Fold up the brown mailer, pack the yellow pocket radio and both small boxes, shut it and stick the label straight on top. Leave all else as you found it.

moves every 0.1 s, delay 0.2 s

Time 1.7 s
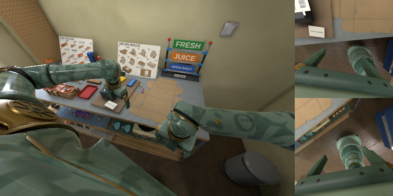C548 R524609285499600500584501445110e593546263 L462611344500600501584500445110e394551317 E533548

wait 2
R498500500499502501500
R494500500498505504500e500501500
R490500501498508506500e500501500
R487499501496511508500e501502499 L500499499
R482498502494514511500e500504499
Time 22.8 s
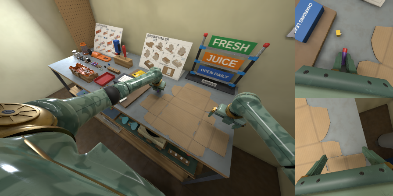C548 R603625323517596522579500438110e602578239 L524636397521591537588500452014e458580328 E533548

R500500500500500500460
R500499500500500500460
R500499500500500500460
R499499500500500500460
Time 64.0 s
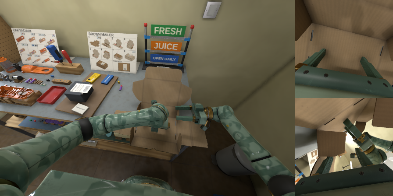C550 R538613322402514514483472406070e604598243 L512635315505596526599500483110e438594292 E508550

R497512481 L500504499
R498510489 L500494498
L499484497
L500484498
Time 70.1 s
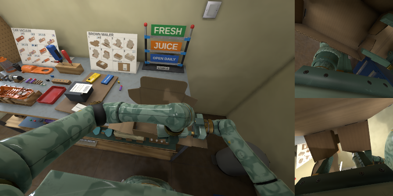C550 R535617310402513517483500401070e601602229 L524621290500600500600500505000e454581301 E508550

L479493504e479488511
L471492508e471486512
L463491511
L458490513
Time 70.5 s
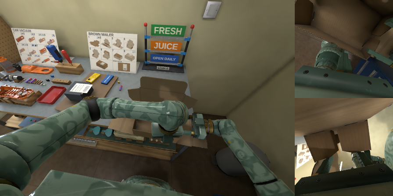C550 R535617310402513517483500401070e601602229 L519618290500600500600500505000e449578304 E508550

R499504500 L457490514e455491501
L457491515500500500500e454494496
L459494520500502497500e451501489
L461496526500503493500e448507480
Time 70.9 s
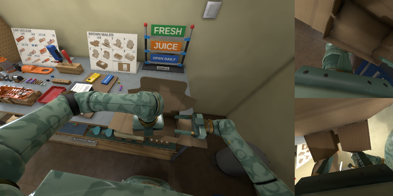C550 R535617310402513517483500401070e601603229 L499614296501600500600499505000e431573307 E508550

L458498534500504490500e445510470
L457498539499503488500e447508465
L464499538493491486500
L475499535486478486500
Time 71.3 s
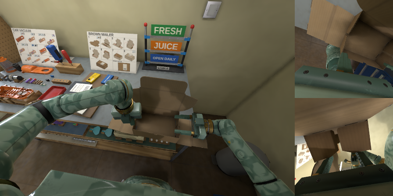C550 R535617310402513517483500401070e601602229 L481612309513599499599487500000e408575298 E508550

L487500528481470488500
L495500521479467489500
L499500517479467491500e496503494
L500500515479467491500
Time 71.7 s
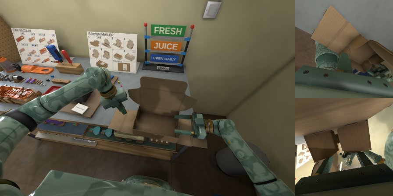C550 R535617310402513517483500401070e601602229 L472611322535593486588472537000e395575289 E508550

L502500514479468491500
L501500516480468491500
L502505518480469492500
L504510521482471492500
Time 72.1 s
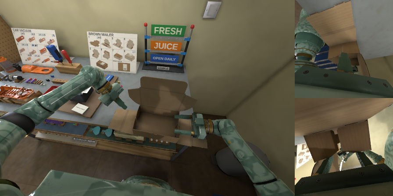C550 R535617310402513517483500401070e601602229 L472611329556580480554482582000e393576287 E508550

L509520524488480495500
L512528526494491497500e525517508
L513532525498497499500e530517510
L511532521
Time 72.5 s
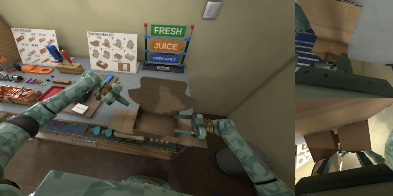C550 R535617310402513517483500401070e602602229 L475618339570570485521500598000e395580285 E508550

L507527513
L503522504
L500517497
L499511493
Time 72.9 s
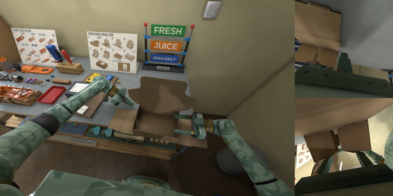C550 R535617310402513517483500401070e601602229 L478630346571569485520501598000e407585289 E508550

L499505490
L498501488
L498499490
L499498493
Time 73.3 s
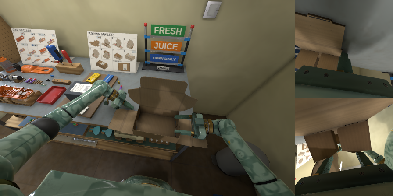C550 R535617310402513517483500401070e601602229 L478634343571569486520500598000e406587287 E508550

L500492497
L500486501
L501482503
L501482503
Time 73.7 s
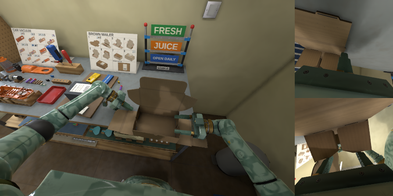C550 R535617310402513517483500401070e601603229 L477632341570570486520500598000e403587285 E508550

L501489502
L500496501
hold
hold
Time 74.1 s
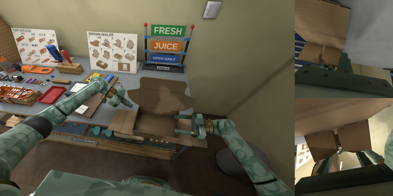C550 R535617310402513517483500401070e601602229 L478626342570570486520500598000e402585287 E508550

L500506505500499500500
L501512510500498500500
L501515509
L500515504
L499513498
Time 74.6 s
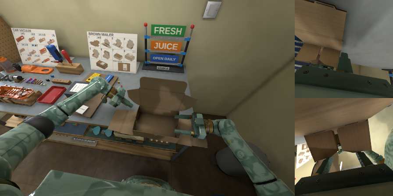C550 R535617310402513517483500401070e601602229 L478629344571569487518500598000e404585288 E508550

L499508493
L498504489
L498501487
L498500487
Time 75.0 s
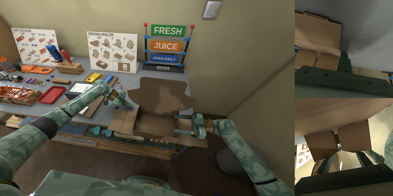C550 R535617310402513517483500401070e601602229 L478634343571569487518500598000e405587287 E508550

L498500490
L499500494
L500499498
L500492501
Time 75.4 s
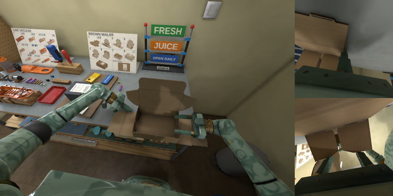C550 R535617310402513517483500401070e601602229 L477634338571570487518500598000e401588283 E508550

L500484503
L500481503
L500483503
L500489502
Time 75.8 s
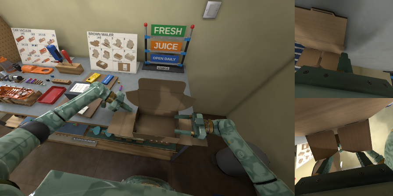C550 R535617310402513517483500401070e601602229 L477631338571569487518500598000e400586283 E508550

hold
L500500500
hold
hold
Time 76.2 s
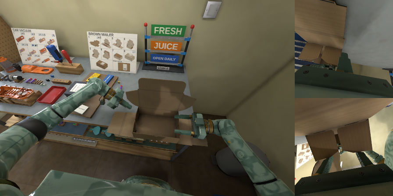C550 R535617310402513517483500401070e601602229 L476626339571569487518500598000e399584285 E508550

hold
L492493488507508501540e491499492
L483485476514517501540
L477480468519524502540
L475479464521527502519
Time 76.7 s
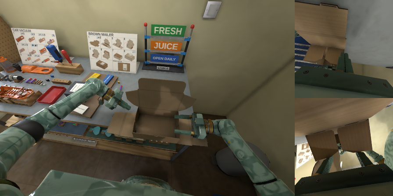C550 R535617310402513517483500401070e601603229 L474624336569571487526493596016e397584283 E508550

L476483467520526502500
L478488473518523502500
L479496479517521502500
L476504483518521502500
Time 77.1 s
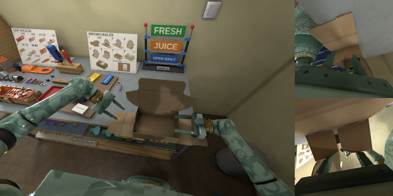C550 R535617310402513517483500401070e601603230 L465617323562577485556470578050e385578275 E508550

L471512486522524503500e483493474
L466518487525526504500
L465521487526527504500
L467520488525525503500
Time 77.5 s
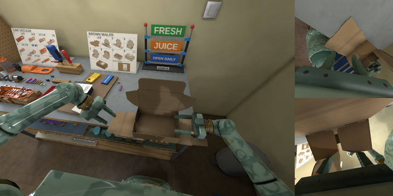C550 R535617310402513517483500401070e601602229 L452620315554584492580453537050e377573265 E508550

L473521490521521503500
L480522493516516503500e494496479
L490524495510510502500e501509484
L497526497504505501500
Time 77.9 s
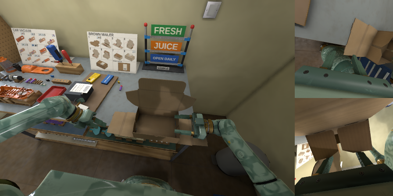C550 R535617310402513517483500401070e602602230 L439629310548587504587452491050e370566252 E508550

L501526499
L503525500
L506520499
L508514499
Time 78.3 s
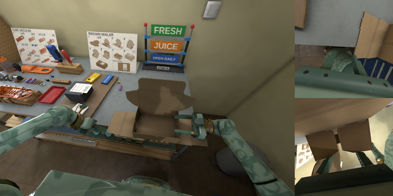C550 R535617310402513517483500401070e602602229 L437639309548588506587454482050e371572247 E508550

L508503499
L507492499
L507481499
L508474500
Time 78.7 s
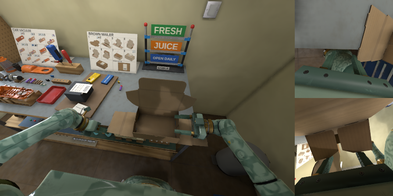C550 R535617310402513517483500401070e602602229 L440644308548588506587454482049e374577247 E508550

L510470500e494488505
L513468501e496490507
L517467503e499494512
L521466504
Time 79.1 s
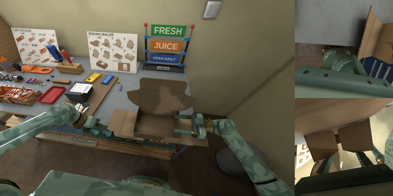C550 R535617310402513517483500401070e602603229 L443633308548588506587454482050e372573249 E508550

L526467505
L530470506
L532473507
L534476508500500500500
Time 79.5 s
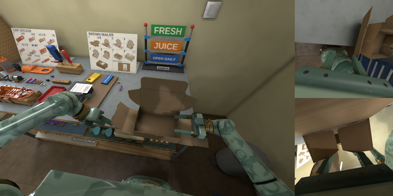C550 R535617310402513517483500401070e601603230 L453619310547588506587454482050e373571256 E508550

L536480510501500502500
L537485512501499504500
L538489512501499507500e539512543
L537492511501499510500e543508544
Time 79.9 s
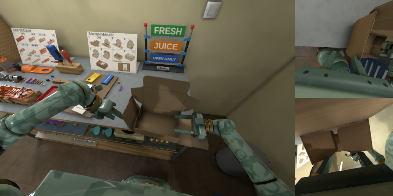C550 R535617310402513517483500401070e601603229 L468609314545589507588456482050e382577270 E508550

L531495510501498510500
L524499508502498509500
L515503505503498509500
L509507504505497510500
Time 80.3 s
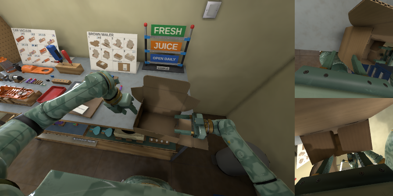C550 R535617310402513517483500401070e601603229 L482606319532594509594470484050e399580288 E508550

L509514505509496513500
L511521507513496515500
L510526508516497512500
L507528509518498507500
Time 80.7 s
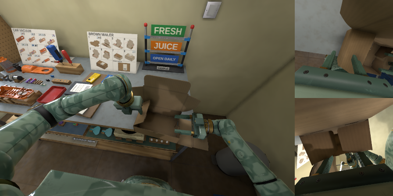C550 R535617310402513517483500402070e601603229 L487611321515597520598488486050e409579296 E508550

L502529509520499502500
L497530509521500499500
L494526507518500498500
L492521505514500499500
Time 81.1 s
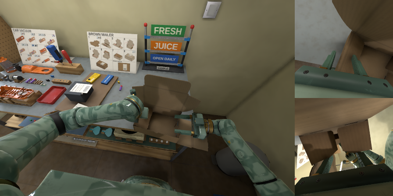C550 R535617310402513517483500402070e601602230 L490622325506588547599500488050e416586294 E508550

L494512503508501499500
hold
hold
hold
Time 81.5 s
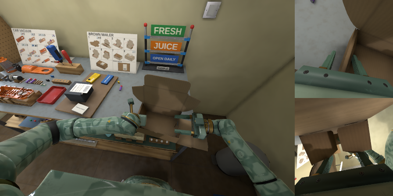C550 R535617310402513517483500401070e601603230 L488629327509579561599499487051e411591287 E508550

L497503501500500501460
L497503501500499501460
L497503501499499501469
hold
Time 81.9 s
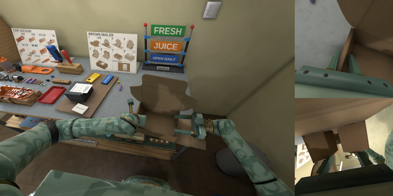C550 R535617310402513517483500401070e601603230 L488629327509578562599499487031e410590287 E508550

L497504502498498505500
hold
hold
hold
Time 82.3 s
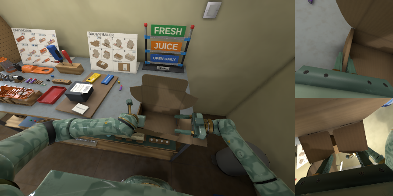C550 R535617310402513517483499401070e602602230 L488628326513577562599497484010e409590287 E508550

hold
R497501499
R495497499
R496490500
R500484500502499499500
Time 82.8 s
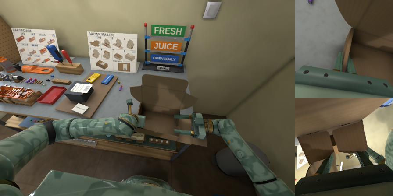C550 R534617310402513517483499401070e602602230 L488628326512578562599498483010e409589287 E508550

R508487497508494494500 L498504499
R517494493515488488500 L498504497
R524497489521483484500 L498504495
R528497487526479481500 L498504493
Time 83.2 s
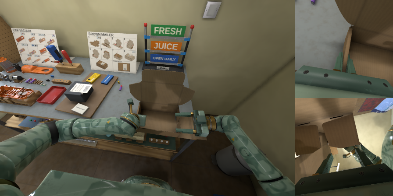C550 R536612309403519512490509401070e604600231 L488628327509578562599500487009e411590287 E508550

R530497486527477479500e520481510 L498504493
R531497486527477478500e519481506 L498504493
R531497486527478478500e518481501 L498504493
R531497485527478479500 L498504492
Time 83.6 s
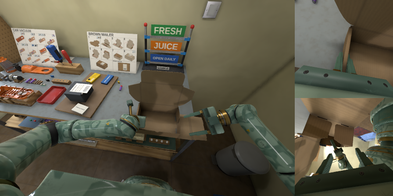C550 R547610304409542497521539411070e613592235 L487628325508578562599500487009e410591286 E508550

R530500485526479480500 L498504493
R531505486524481481500 L498504493
R533513487521484484500e506496475 L498504494499499500500
R534521487519487487500e500504467 L498504494
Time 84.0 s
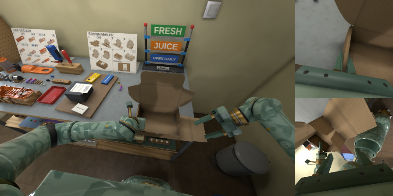C550 R562610297432574495565557449070e621584233 L487628322508578562599500487009e410592285 E508550

R537529486519490488500e494509459 L499504493
R539533486519491489500e486514455 L499504493
R535531486516492490500e481515459 L499504493
R528525489512494492500e481514469 L499504494
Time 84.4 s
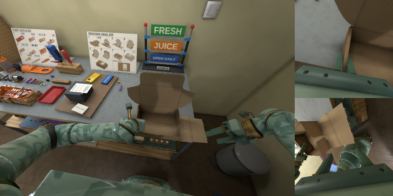C550 R578620291448585509583553480070e622585219 L487628320508578562599500489009e410593283 E508550

R516515494507497495500
R506506498 L499504498
hold
hold
